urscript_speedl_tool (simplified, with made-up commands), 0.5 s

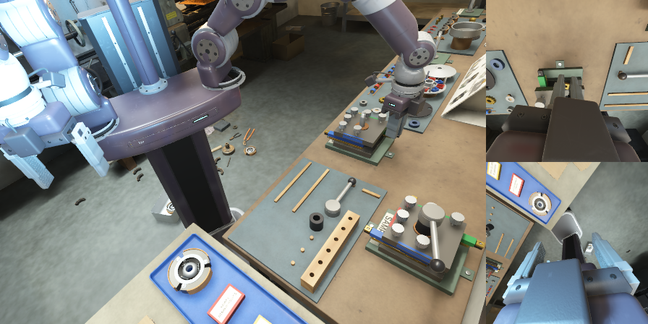R -350 283 339, 0 100 0, -99 0 -12, 94. L 338 509 611, -2 100 0, -82 -2 -58, 12. Base. Camera 613, -11 67 74, 99 16 0

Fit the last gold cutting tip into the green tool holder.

right: speedl(in_tool([-0.001, -0.001, 0.000, 0.00, 0.00, 0.00]), a=5)
right: rq_move(0)
left: speedl(in_tool([-0.011, -0.110, 0.041, -0.01, -0.01, -0.39]), a=5)
left: rq_move(254)
set_base([0.000, 0.000, 0.000])
